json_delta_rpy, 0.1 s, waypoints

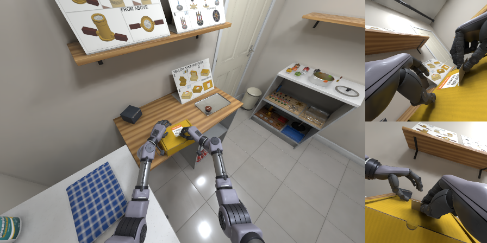R 684 7 105, 34 72 -61, 61 32 72, 0, tips 15 39 124, 21 50 126, 5 50 125, -12 43 56, -28 40 50. L 721 98 116, 70 -32 -64, -58 27 -77, 47, tips 15 -16 124, 23 -77 125, 5 -78 125, -14 -79 122, -35 -79 110. Base. Head 0 50. Camera 237 0 766, 64 0 -77, 0 -100 0

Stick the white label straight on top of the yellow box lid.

{"right": {"position": {"x": 0.6, "y": 0.2, "z": 0.0}, "rotation": {"roll": 0.0, "pitch": 0.0, "yaw": 2.0}, "thumb": {"thumb_x": 1.9, "thumb_y": 15.7, "thumb_z": -5.6}, "index": {"index_x": -0.9, "index_y": -8.0, "index_z": -2.8}, "middle": {"middle_x": 0.0, "middle_y": -4.4, "middle_z": -2.3}, "ring": {"ring_x": 0.1, "ring_y": 0.0, "ring_z": -0.1}, "little": {"little_x": 0.4, "little_y": -0.8, "little_z": 0.8}}, "left": {"position": {"x": 0.0, "y": 0.7, "z": -2.7}, "rotation": {"roll": 0.3, "pitch": 0.0, "yaw": 0.0}, "grip": 0.59, "thumb": {"thumb_x": -3.0, "thumb_y": 10.7, "thumb_z": 0.0}, "index": {"index_x": 0.1, "index_y": 0.8, "index_z": 0.0}, "middle": {"middle_x": 0.0, "middle_y": -0.2, "middle_z": 0.0}, "ring": {"ring_x": -0.2, "ring_y": 0.1, "ring_z": 0.0}, "little": {"little_x": 0.4, "little_y": 0.1, "little_z": 0.0}}, "base": {"forward": 0.3, "left": -0.2, "turn_left": 0.0}, "head": {"pan": -0.1, "tilt": 0.3}}
